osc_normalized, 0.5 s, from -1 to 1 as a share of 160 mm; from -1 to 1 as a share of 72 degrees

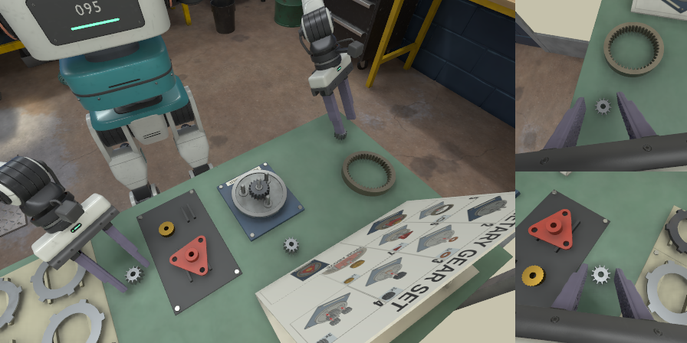R 600 -102 21, 45 27 -85, 52 -86 0, 48. L 447 511 53, 43 23 -87, 47 -88 0, 56. Camera 863 72 591, -55 23 -81, 41 91 -2

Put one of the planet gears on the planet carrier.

[-0.016, 0.069, 0.044, 0.000, 0.000, 0.014, 1.00, 0.000, 0.000, 0.000, 0.000, 0.000, 0.000, 0.13]
